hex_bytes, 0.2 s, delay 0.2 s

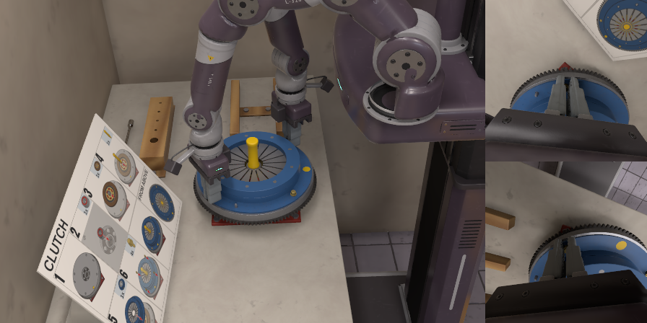R 63 936 1169, 1 100 0, 51 0 -86, 9. L -119 935 992, 0 100 0, -51 0 86, 9. Base. Camera 1023, -4 65 76, 100 6 0

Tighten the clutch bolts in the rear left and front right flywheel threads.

7FD7D780B80E80333EBF17F97DF8017FF818330BF0800800800
